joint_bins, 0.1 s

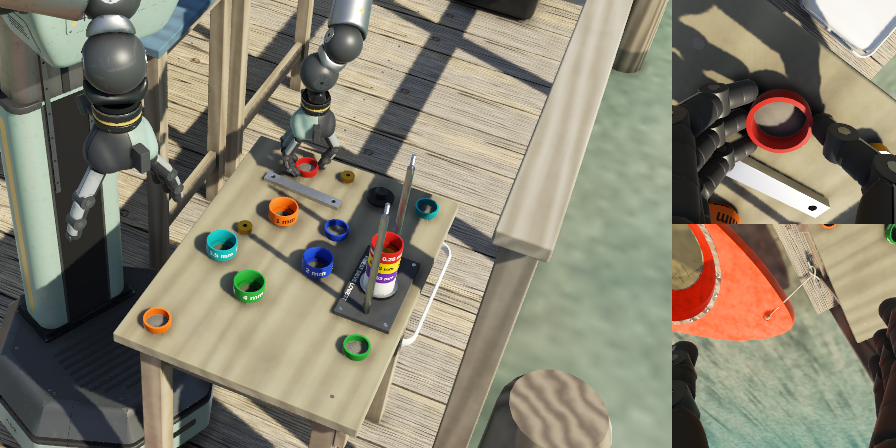R joints -40 141 55 107 -79 36 60, 497 -244 433, 0 0 -100, 0 100 0, 126, tips 0 -75 145, 23 74 147, 0 74 147, -23 74 147. L joints 71 80 -122 126 -47 -30 -1, 253 369 20, 0 0 -100, 58 82 0, 44, tips 0 29 144, 23 -27 146, 0 -33 146, -23 -27 146. Torso joints 791. Base. Camera 1297 -751 1334, -46 55 -70, 69 72 11

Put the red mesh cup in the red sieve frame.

128 128 128 128 128 128 128 255 128 128 128 128 128 128 128 128 128 128 128 128 132 129 131 132 120 129 133 59 128 128 128 128 129 128 128 129 128 128 129 128 128 128 128 128
